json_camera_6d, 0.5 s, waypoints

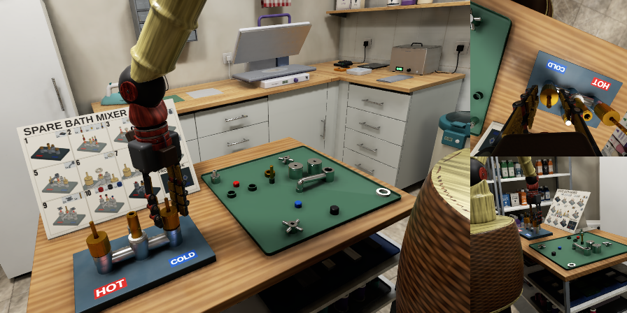R -146 122 665, 8 90 42, -63 37 -68, 47. Base. Camera 486, -7 -90 -42
{"arm": {"position": [-0.146, 0.122, 0.665], "rotation": [0.773, 0.212, -0.599, -0.630, 0.375, -0.680], "gripper": 0.047}, "base": [0.000, 0.000, 0.000]}

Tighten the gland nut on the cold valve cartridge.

{"arm": {"position": [-0.146, 0.122, 0.664], "rotation": [0.853, 0.157, -0.498, -0.516, 0.402, -0.757], "gripper": 0.031}, "base": [0.000, 0.000, 0.000]}
